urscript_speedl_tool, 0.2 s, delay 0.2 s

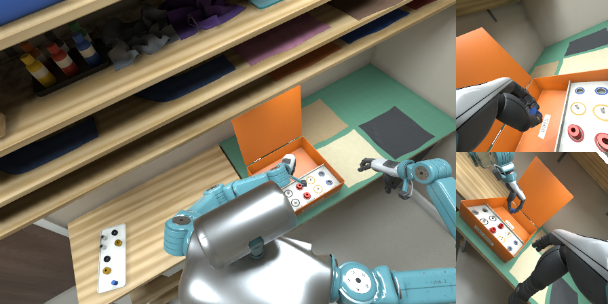R 396 915 427, 0 100 0, -55 0 83, 96, tips 15 -12 123, 21 106 124, 4 106 125. L 120 1015 546, 17 98 10, -22 14 -97, 9, tips 15 -34 124, 21 -58 125, 4 -59 125. Base. Camera 1178, -13 83 55, 99 16 0

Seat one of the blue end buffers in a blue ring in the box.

speedl(in_tool([0.000, 0.000, 0.000, 0.00, 0.00, 0.00]), a=5) # right
rq_move(0) # right
set_thumb([0.000, 0.000, 0.000]) # right
set_index([0.000, 0.000, 0.000]) # right
set_middle([0.000, 0.000, 0.000]) # right
speedl(in_tool([0.196, -0.082, 0.084, 0.00, 0.01, 0.06]), a=5) # left
rq_move(255) # left
set_thumb([0.000, 0.000, 0.000]) # left
set_index([0.000, 0.000, 0.000]) # left
set_middle([0.000, 0.000, 0.000]) # left
set_base([0.000, 0.000, 0.00])
